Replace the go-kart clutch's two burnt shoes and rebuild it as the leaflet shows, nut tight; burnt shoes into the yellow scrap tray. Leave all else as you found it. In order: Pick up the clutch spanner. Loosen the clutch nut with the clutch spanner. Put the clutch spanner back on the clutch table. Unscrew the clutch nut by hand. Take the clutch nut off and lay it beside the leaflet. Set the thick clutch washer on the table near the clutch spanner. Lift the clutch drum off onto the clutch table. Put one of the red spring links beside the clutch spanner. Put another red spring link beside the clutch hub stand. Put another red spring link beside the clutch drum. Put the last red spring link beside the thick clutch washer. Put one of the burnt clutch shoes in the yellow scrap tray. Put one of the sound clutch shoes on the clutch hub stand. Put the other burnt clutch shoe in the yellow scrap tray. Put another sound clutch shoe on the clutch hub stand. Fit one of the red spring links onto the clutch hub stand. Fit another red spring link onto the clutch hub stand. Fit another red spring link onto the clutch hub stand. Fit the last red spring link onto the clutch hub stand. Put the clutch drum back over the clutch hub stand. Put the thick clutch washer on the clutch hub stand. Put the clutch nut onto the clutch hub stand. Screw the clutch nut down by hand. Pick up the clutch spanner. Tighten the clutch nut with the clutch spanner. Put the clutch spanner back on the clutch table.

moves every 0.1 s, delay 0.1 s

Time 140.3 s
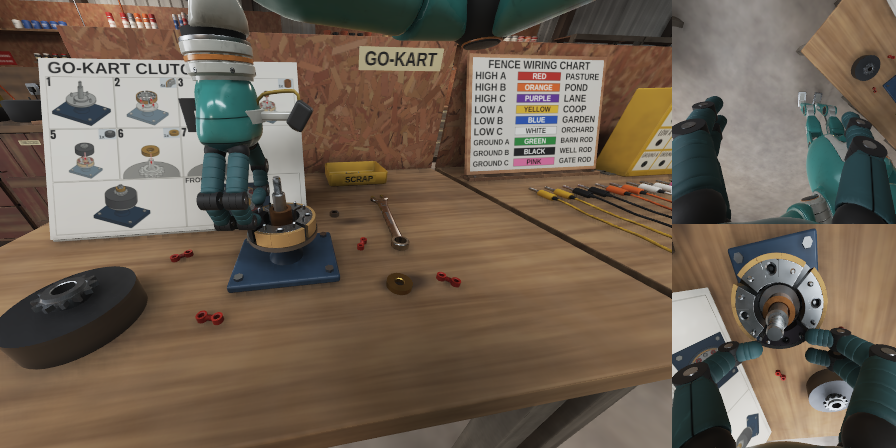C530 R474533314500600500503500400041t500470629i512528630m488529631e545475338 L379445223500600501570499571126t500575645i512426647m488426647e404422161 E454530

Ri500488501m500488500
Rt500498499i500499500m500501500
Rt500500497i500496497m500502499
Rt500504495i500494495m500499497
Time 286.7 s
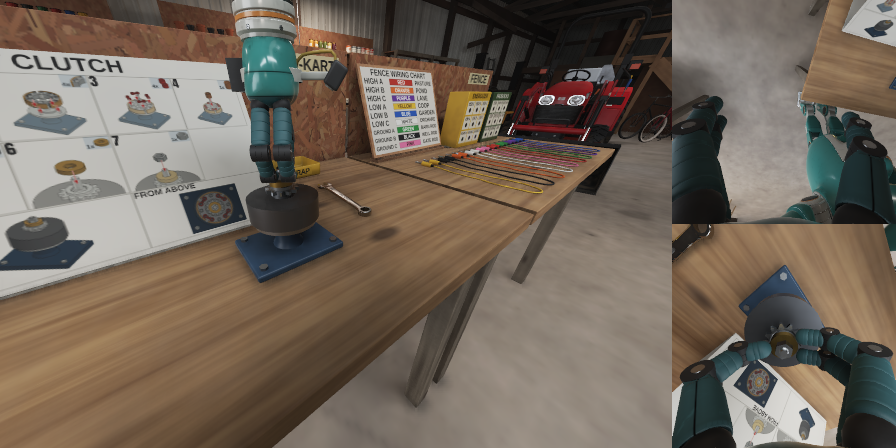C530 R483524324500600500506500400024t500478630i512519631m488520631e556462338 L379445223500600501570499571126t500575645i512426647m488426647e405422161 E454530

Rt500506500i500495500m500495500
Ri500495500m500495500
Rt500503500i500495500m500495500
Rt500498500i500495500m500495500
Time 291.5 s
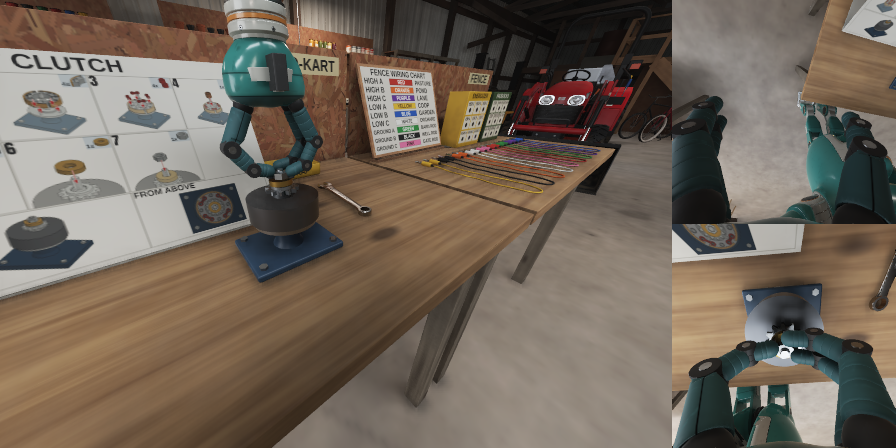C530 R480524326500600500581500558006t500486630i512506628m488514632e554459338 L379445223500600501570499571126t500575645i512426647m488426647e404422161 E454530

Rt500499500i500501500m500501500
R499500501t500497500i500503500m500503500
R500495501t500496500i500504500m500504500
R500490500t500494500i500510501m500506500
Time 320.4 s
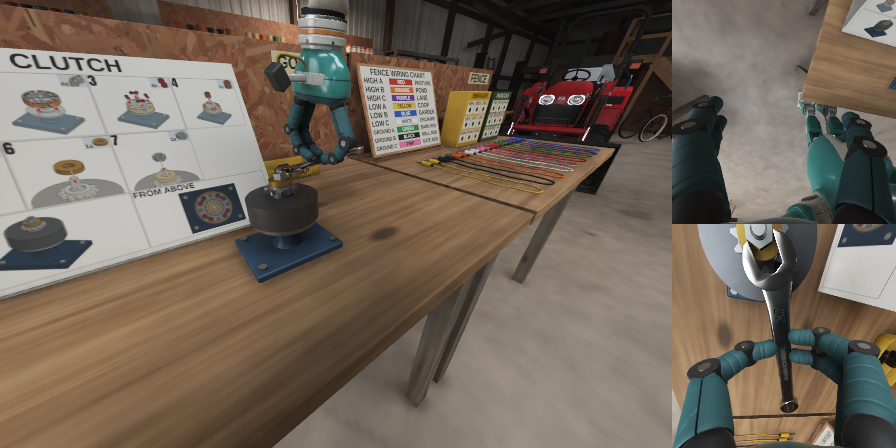C530 R493523344492599510423488563011t500484630i512512631m488513632e572461336 L379445223500600501570500571126t500575645i512426647m488426647e404422161 E454530

R496499495
R499499499
hold
hold
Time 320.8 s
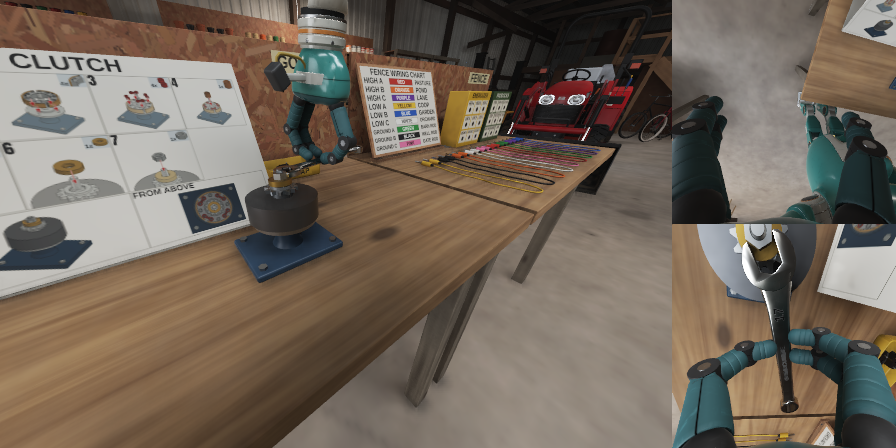C530 R493523344492599510423487562011t500484630i512512631m488513632e572461336 L379445223500600501570500571126t500575645i512426647m488426647e404422161 E454530

R499500499
hold
hold
R501499503
R503497506
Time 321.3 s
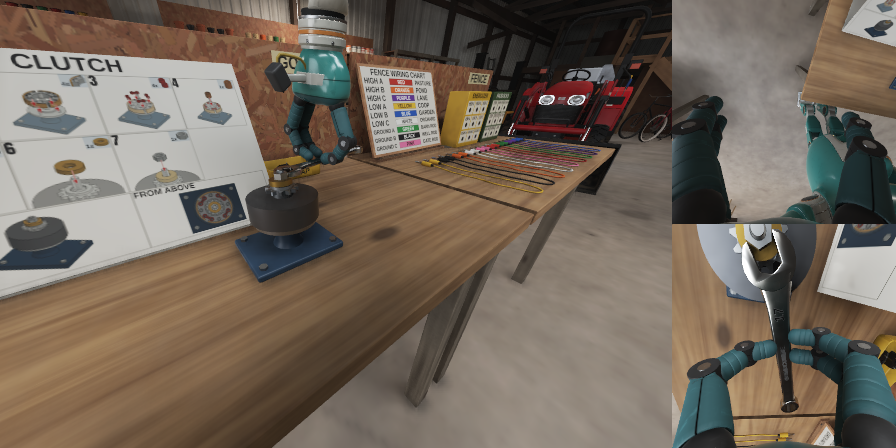C530 R493523344492599510423487562011t500484630i512512631m488513632e573461336 L379445223500600501570499571126t500575645i512426647m488426647e404422161 E454530

R502491505
R500485500
R498483495500501500500
R497485492
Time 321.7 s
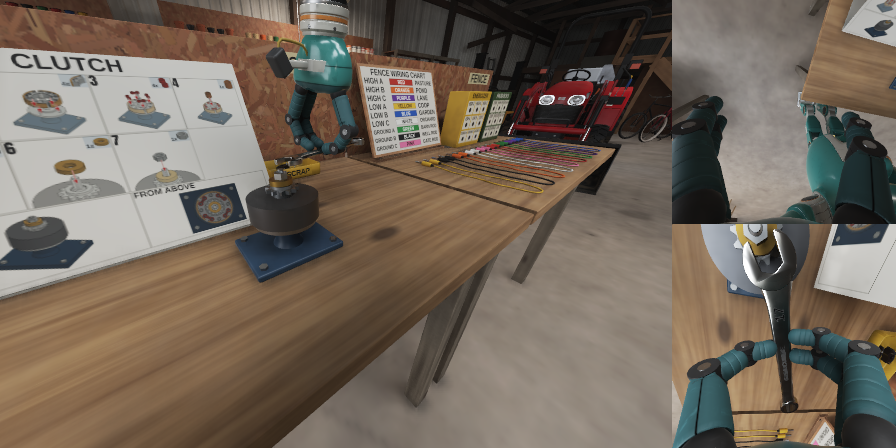C530 R493518345492599510423487563011t500484630i512512631m488513632e573459336 L379445223500600501570499571126t500575645i512426647m488426647e404422161 E454530

R496487490
R496488491
R498492495
hold
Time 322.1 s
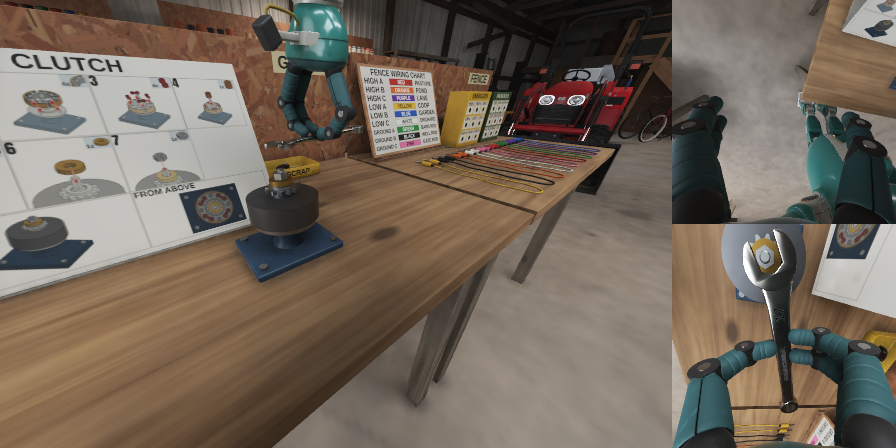C530 R492513341492599510423487563011t500484630i512512631m488513632e572457336 L379445223500600501570499571126t500575645i512426647m488426647e405422161 E454530

hold
R502502499500503500500
R505504498500507500500
R509507497500512500500
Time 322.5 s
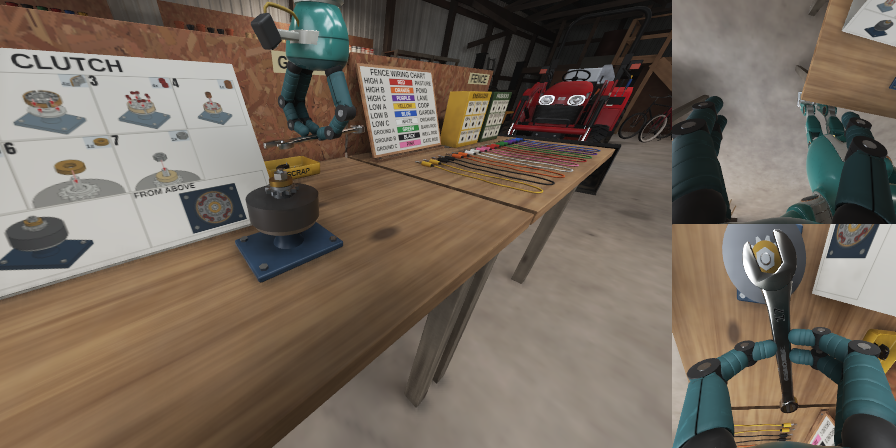C530 R493514341493599510427488567011t500484630i512512631m488513632e572457336 L379445223500600501570499571126t500575645i512426647m488426647e404422161 E454530

R512509497500515500500
R513509497500516500500
R512509496500515500500
R510509497499512500500
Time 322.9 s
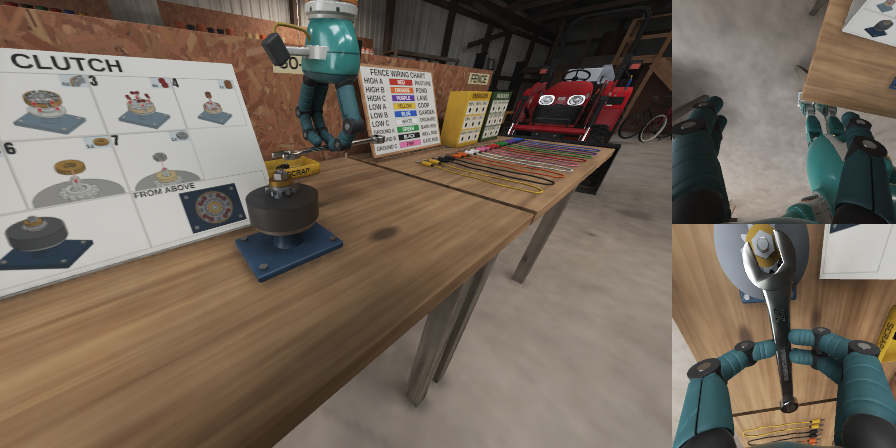C530 R498518339495599512444488582011t500484630i512512631m488513632e576458335 L379445223500600501570499571126t500575645i512426647m488426647e404422161 E454530

R507508499499509500500
R503509500
R501510500
R500507499
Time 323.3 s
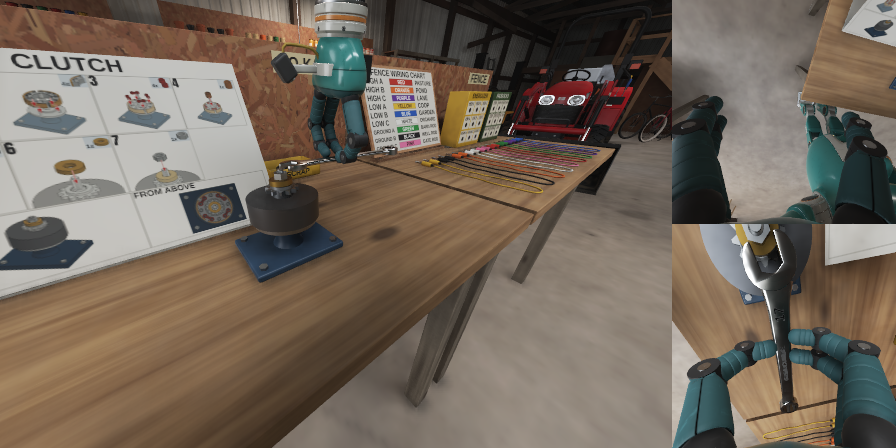C530 R500522339496599511451488586011t500484630i512512631m488513632e577459335 L379445223500600501570499571126t500575645i512426647m488426647e404422161 E454530

hold
hold
hold
R499499499
R497499498500500499500
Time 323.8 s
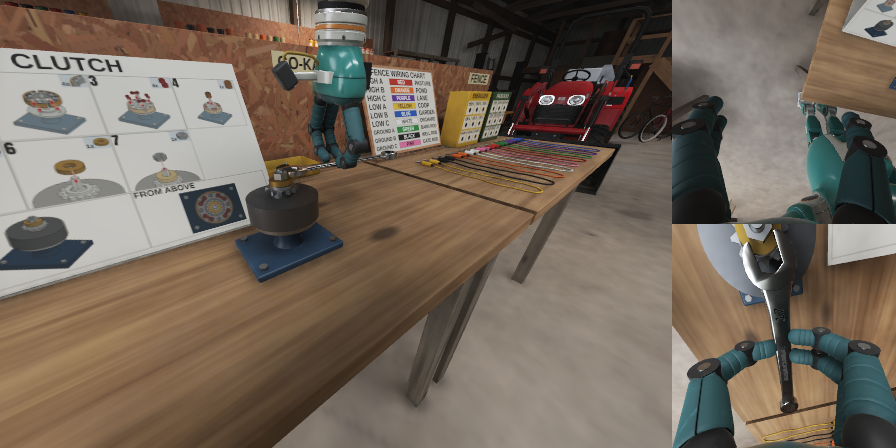C530 R500523339496599511451488586011t500484630i512512631m488513632e577459335 L379445223500600501570499571126t500575645i512426647m488426647e404422161 E454530

R496500497
R496500496
R496499496
R496499495
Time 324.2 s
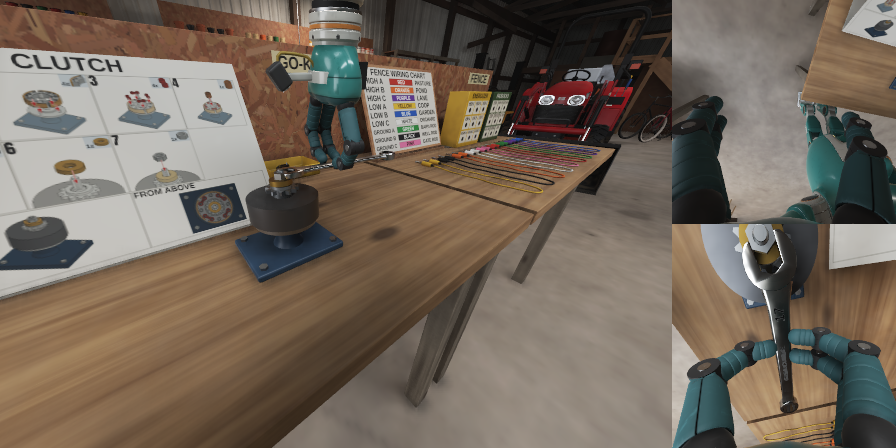C530 R498523337497599511451489586011t500484630i512512631m488513632e575460336 L379445223500600501570500571126t500575645i512426647m488426647e404422161 E454530

R495499495
R495500496
R496500497
R498499498i500491495m500488492
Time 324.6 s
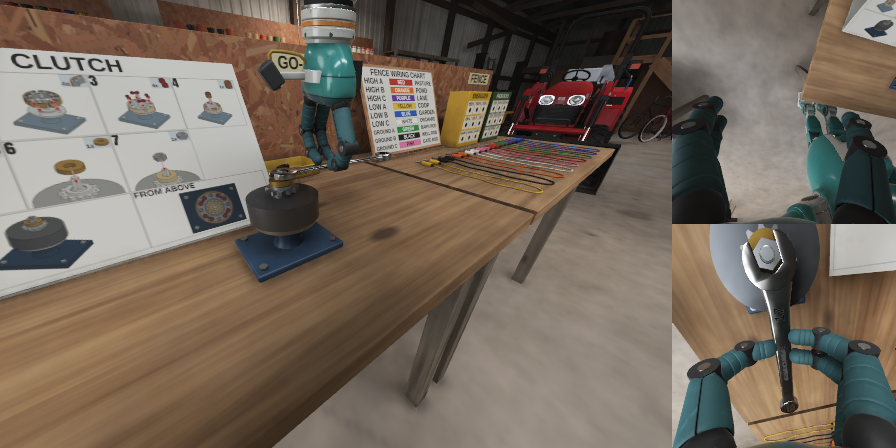C530 R497523336497599511451489586011t500484630i512512631m488513632e573461336 L379445223500600501570499571126t500575645i512426647m488426647e404422161 E454530

hold
hold
hold
R500500498500503500500
R501499496500506500500
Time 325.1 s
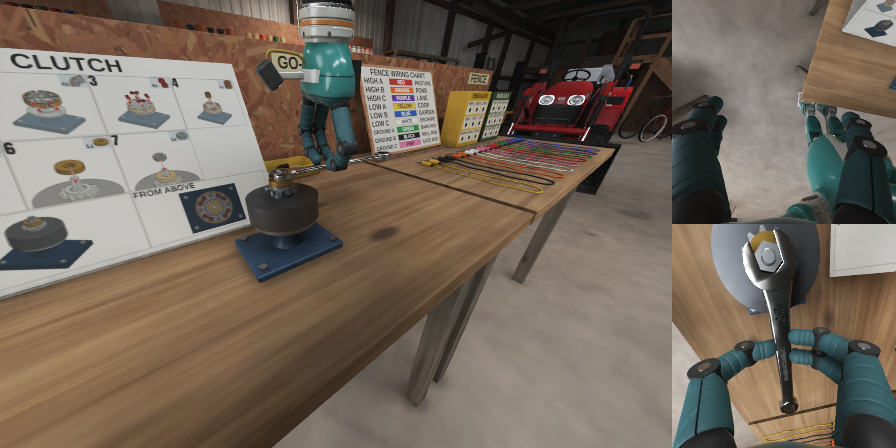C530 R497523335497599511451489587011t500484630i512512631m488513632e573461336 L379445223500600501570500571126t500575645i512426647m488426647e404422161 E454530

R502499495500508500500
R502499495500509500500
R502500494500509500500e499496500
R502500494500509500500
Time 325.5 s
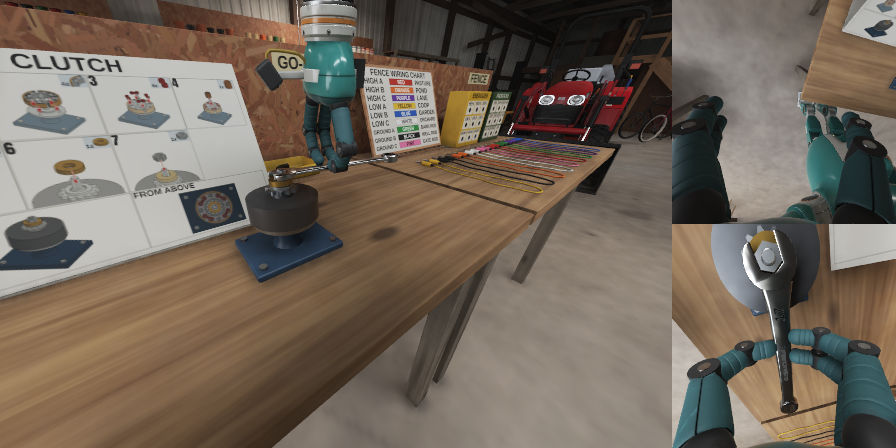C530 R498523333498599512462489592011t500484630i512512631m488513632e573460336 L379445223500600501570499571126t500575645i512426647m488426647e404422161 E454530

R502499495500509500500
R501499495500509500500
R501499494500509500500
R501499494500509500500
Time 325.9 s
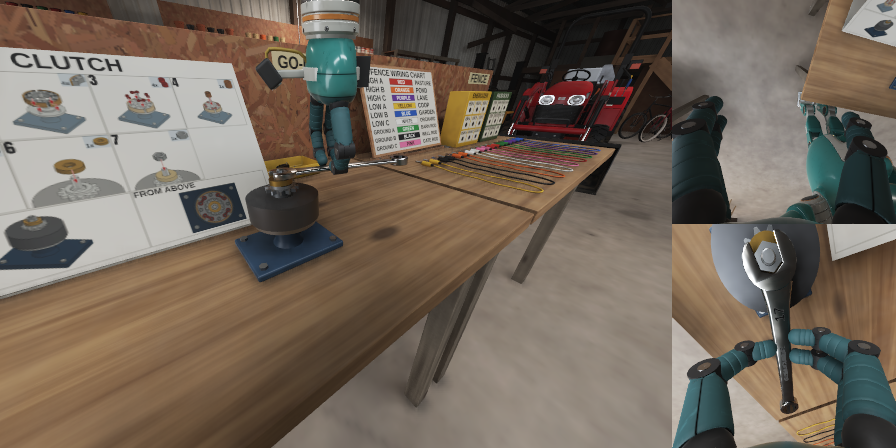C530 R499523331500599512474489596011t500484630i512512631m488513632e573459336 L379445223500600501570499571126t500575645i512426647m488426647e404422161 E454530

R501500494500509500500
R501500494500509500500
R501499494499509500500
R500499494499509500500
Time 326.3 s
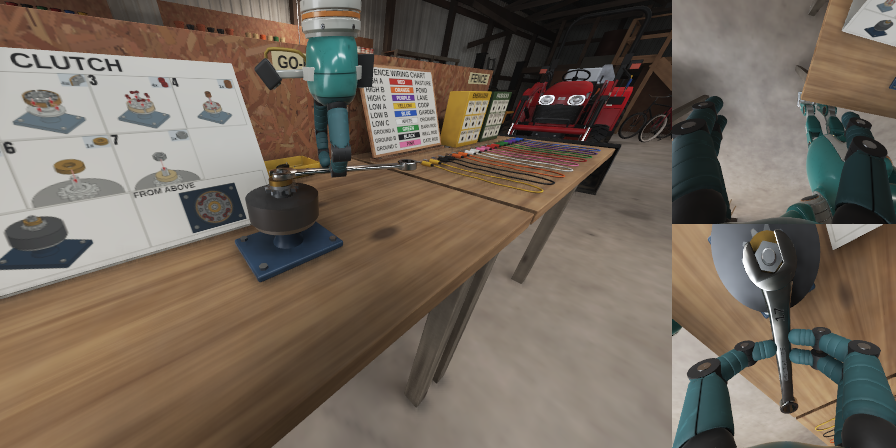C530 R500523329502599512487489599011t500484630i512512631m488513631e572459336 L379445223500600501570499571126t500575645i512426647m488426647e404422161 E454530

R500500495500509500500
R500500494500509500500
R500499494500509500500
R500499495500509500500
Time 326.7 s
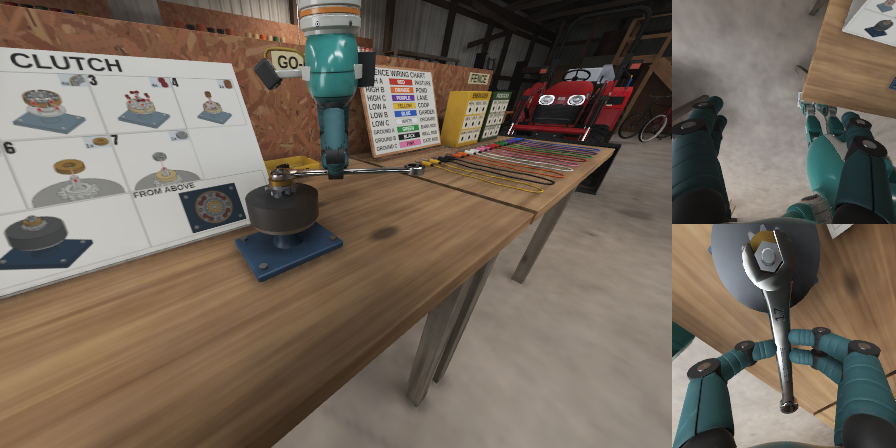C530 R500523326503599511501489599011t500484630i512512631m488513631e571460337 L379445223500600501570499571126t500575645i512426647m488426647e404422161 E454530

R500500495500509500500
R499500494500509500500
R499499494500509500500
R499499495500508500500
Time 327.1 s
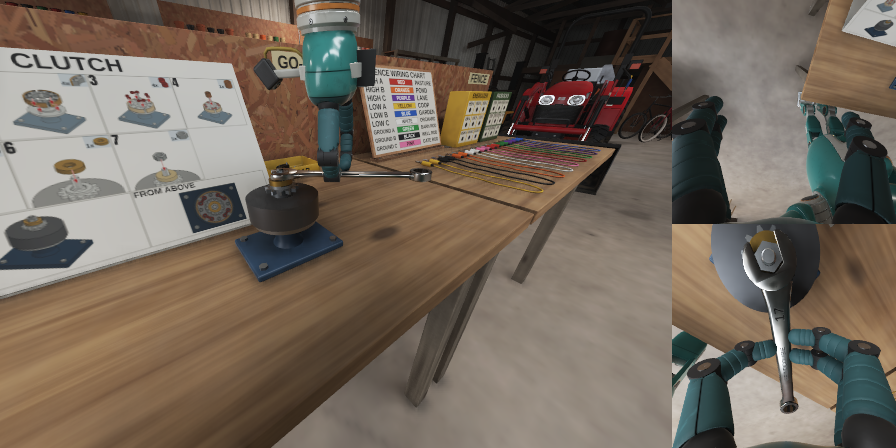C530 R500523324505599510514489598011t500484630i512512631m488513631e569460337 L379445223500600501570499571126t500575645i512426647m488426647e404422161 E454530

R499500495500508500500
R499500494500509500500
R499499494500509500500
R498499495500509500500
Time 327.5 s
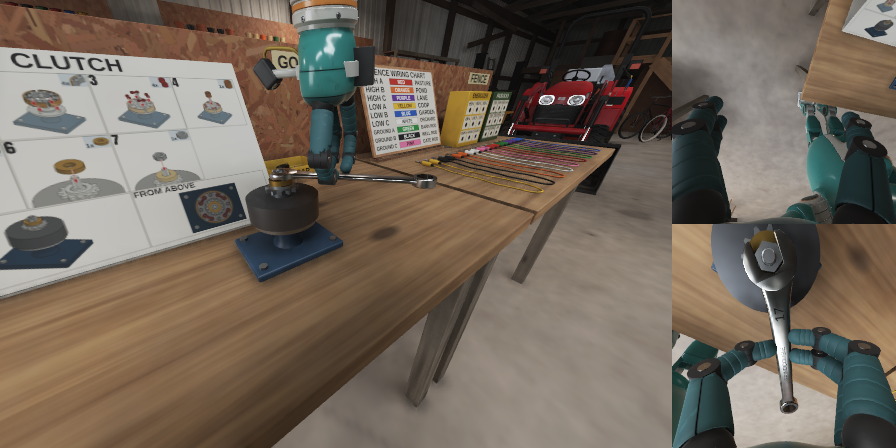C530 R500523321506599510527489596011t500484630i512512631m488513631e568461337 L379445223500600501570499571126t500575645i512426647m488426647e404422161 E454530

R498500495500509500500
R498500495500509500500
R498499495500509500500
R498499495500508500500
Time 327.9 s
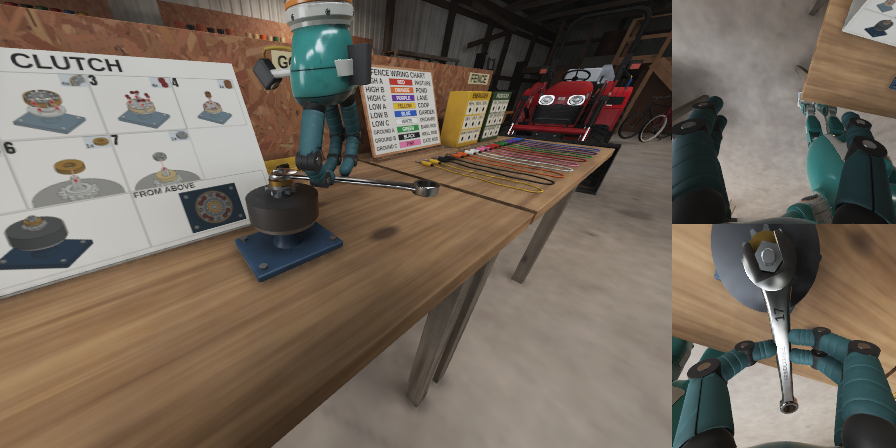C530 R499523319507599509539489591011t500484630i512512631m488513631e566462338 L379445223500600501570499571126t500575645i512426647m488426647e404422161 E454530

R498500495500509500500
R498500495500509500500
R497499495500509500500
R497499495500509500500
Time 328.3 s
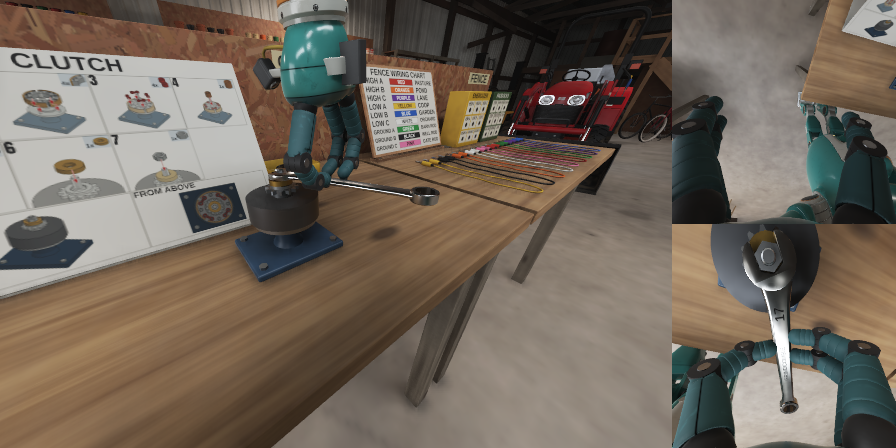C530 R498523316508599508551489585011t500484630i512512631m488513631e563462338 L379445223500600501570499571126t500575645i512426647m488426647e404422161 E454530

R497500495500509501500
R497500496500509500500
R497499496500508500500e495497500
R497499496500508500500
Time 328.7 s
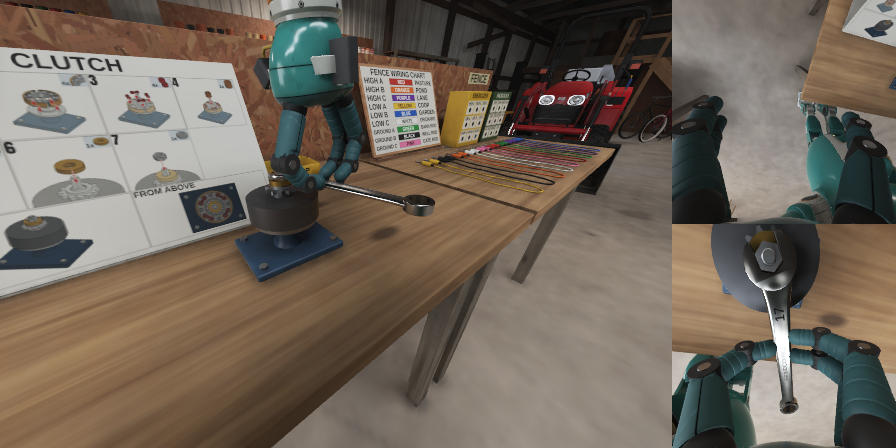C530 R497523314510599507562489578011t500484630i512512631m488513631e561462338 L379445223500600501570499571126t500575645i512426647m488426647e404422161 E454530

R497499495500509500500
R496500496500509500500
R496500496500509500500
R496500496500509501500
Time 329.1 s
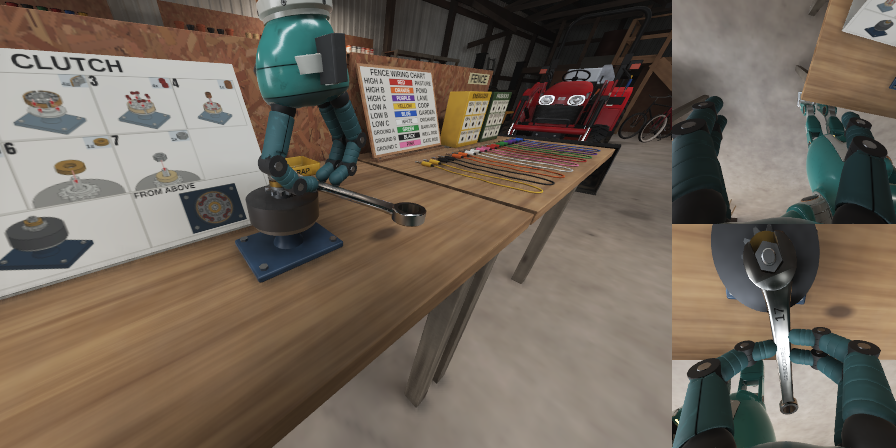C530 R496523312510599505571489569011t500484630i512512631m488513631e558463338 L379445223500600501570499571126t500575645i512426647m488426647e404422161 E454530

R494500494500506500500e491485499
R494501492500504499500e487460496
R496500495500505500500e489445492
R498500496499506501500e490443487
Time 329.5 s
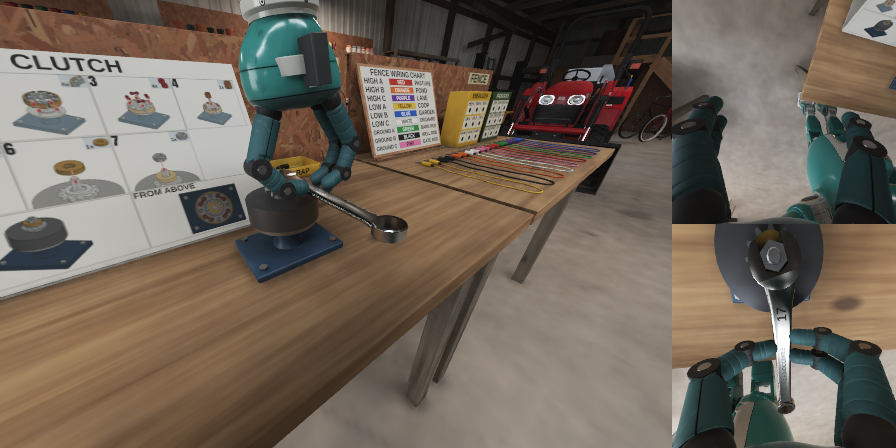C530 R494523310511599505578488562011t500485630i512514632m488513631e554449336 L379445223500600501570500571126t500575645i512426647m488426647e405422161 E454530

R497502490497503500500e482445483
R497501490497502499500e474443476
R500499498499505499500i500488494e475441469
R501495505502506501500e486454473
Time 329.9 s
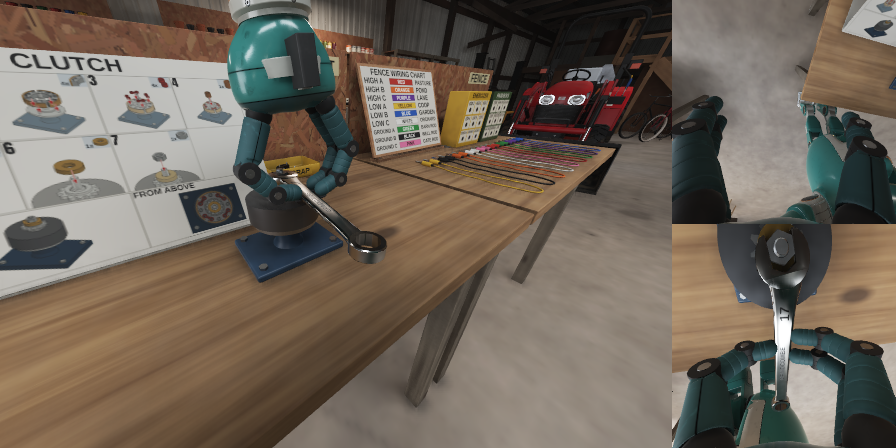C530 R492524308512599502582489556012t500485630i512515631m488512631e544423326 L379445223500600501570500571126t500575645i512426647m488426647e404422161 E454530

R501496506502503501500e495481487
Re499497498
R500499502
hold
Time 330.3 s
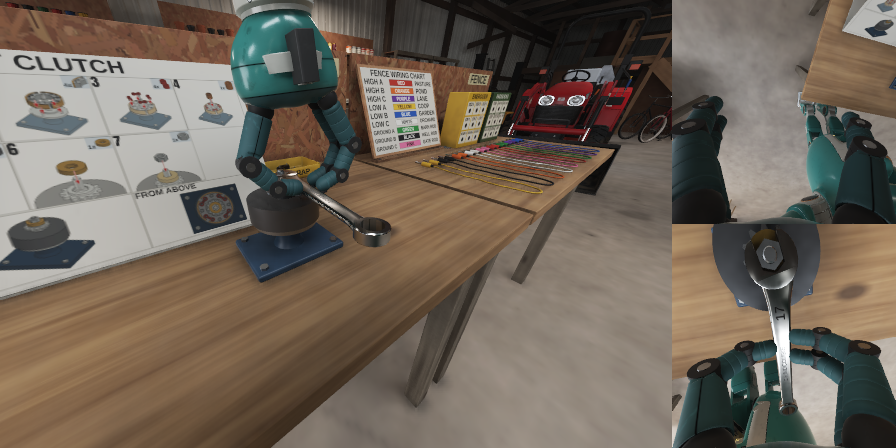C530 R493523309511599503585489552011t500484630i512513631m488513631e543418323 L379445223500600501570499571126t500575645i512426647m488426647e404422161 E454530

hold
R502500500
R505500499500498500500t500512493i500491495m500489493
R508500496500497500500t500511493
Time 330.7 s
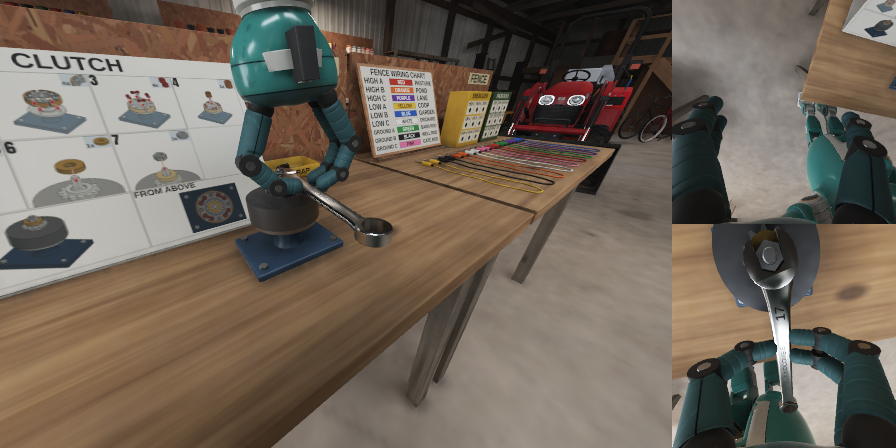C530 R493523309511599503584489553011t500484630i512513631m488513631e544418323 L379445223500600501570499571126t500575645i512426647m488426647e404422161 E454530

R510499494
R510497492t500511494
R509494493i500492496
R507491496500496500500
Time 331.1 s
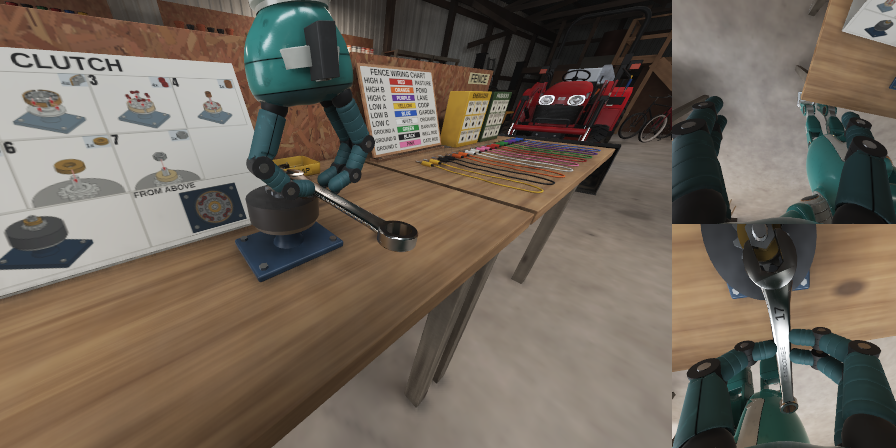C530 R497522306511599504583489555011t500484630i512513631m488513631e547417323 L379445223500600501570499571126t500575645i512426647m488426647e404422161 E454530

R503490501500489500500
R501490508500480500500
R500490514499474499500e518509508
R500490518500472499500e518512509
